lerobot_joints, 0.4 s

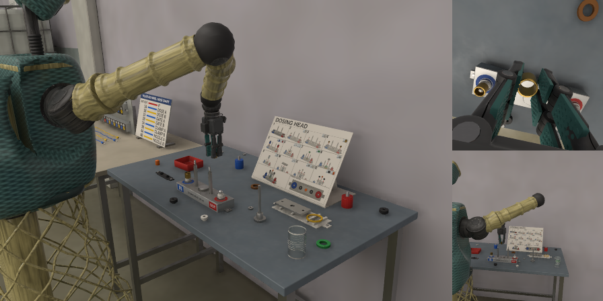R joints 131 53 37 125 -81 -62 63, 593 -278 170, 1 0 -100, -6 -100 0, 22. Torso joints 731. Base. Camera -377 -1515 668, 61 73 -30, 76 -65 -4
{"j1.pos": 130.6, "j2.pos": 53.0, "j3.pos": 36.9, "j4.pos": 125.3, "j5.pos": -80.7, "j6.pos": -62.0, "j7.pos": 62.6, "grip.pos": 20, "t1.pos": 730.5, "forward.pos": 0.0, "left.pos": 0.0, "turn_left.pos": 0.0}

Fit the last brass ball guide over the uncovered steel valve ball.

{"j1.pos": 141.2, "j2.pos": 67.4, "j3.pos": 29.8, "j4.pos": 130.3, "j5.pos": -83.6, "j6.pos": -70.8, "j7.pos": 55.5, "grip.pos": 17, "t1.pos": 730.7, "forward.pos": 0.0, "left.pos": 0.0, "turn_left.pos": 0.0}
